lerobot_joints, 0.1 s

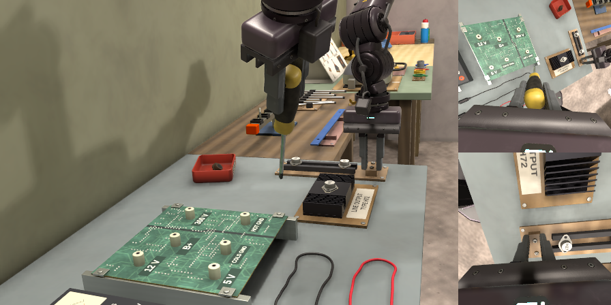R joints 88 51 -124 117 -58 -16 -108, 354 -213 32, 0 0 -100, 98 -17 0, 19. L joints 116 68 -114 110 -61 25 104, 485 218 274, 13 -48 -87, -58 -74 33, 30. Torso joints 730. Base. Camera 421 832 397, 21 -93 -30, -98 -20 -8
{"right_j1.pos": 88.3, "right_j2.pos": 50.7, "right_j3.pos": -123.8, "right_j4.pos": 116.5, "right_j5.pos": -58.3, "right_j6.pos": -16.1, "right_j7.pos": -108.4, "right_grip.pos": 17, "left_j1.pos": 116.3, "left_j2.pos": 68.5, "left_j3.pos": -113.5, "left_j4.pos": 109.9, "left_j5.pos": -60.9, "left_j6.pos": 25.0, "left_j7.pos": 103.8, "left_grip.pos": 28, "t1.pos": 730.4, "forward.pos": 0.0, "left.pos": 0.0, "turn_left.pos": 0.0}

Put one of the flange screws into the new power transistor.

{"right_j1.pos": 88.2, "right_j2.pos": 50.7, "right_j3.pos": -123.8, "right_j4.pos": 116.5, "right_j5.pos": -58.2, "right_j6.pos": -16.1, "right_j7.pos": -108.4, "right_grip.pos": 8, "left_j1.pos": 116.3, "left_j2.pos": 68.5, "left_j3.pos": -113.5, "left_j4.pos": 109.9, "left_j5.pos": -60.9, "left_j6.pos": 25.0, "left_j7.pos": 103.8, "left_grip.pos": 0, "t1.pos": 730.4, "forward.pos": 0.1, "left.pos": 0.0, "turn_left.pos": 0.0}
